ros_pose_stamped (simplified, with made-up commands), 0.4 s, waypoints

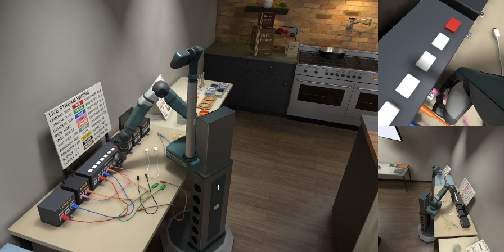R 307 463 886, -12 70 -70, 33 -64 -70, 0, tips 18 35 106, 19 55 107, 6 45 63. Base. Camera -1104 1235 2043, 62 -62 -48, -70 -72 3
pose: {position: {x: 0.3070, y: 0.4629, z: 0.8858}, orientation: {x: -0.905, y: -0.176, z: -0.010, w: 0.387}}
gripper: {position: 0.0000}
thumb: {thumb_x: 0.0178, thumb_y: 0.0351, thumb_z: 0.1055}
index: {index_x: 0.0187, index_y: 0.0552, index_z: 0.1074}
middle: {middle_x: 0.0064, middle_y: 0.0446, middle_z: 0.0633}
base: {forward: 0.0000, left: 0.0000, turn_left: 0.000}

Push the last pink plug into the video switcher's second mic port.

pose: {position: {x: 0.3174, y: 0.4686, z: 0.8862}, orientation: {x: -0.906, y: -0.172, z: -0.012, w: 0.386}}
thumb: {thumb_x: 0.0194, thumb_y: 0.0468, thumb_z: 0.0991}
index: {index_x: 0.0218, index_y: 0.0423, index_z: 0.0994}
middle: {middle_x: 0.0064, middle_y: 0.0448, middle_z: 0.0629}
base: {forward: -0.0001, left: 0.0000, turn_left: 0.000}
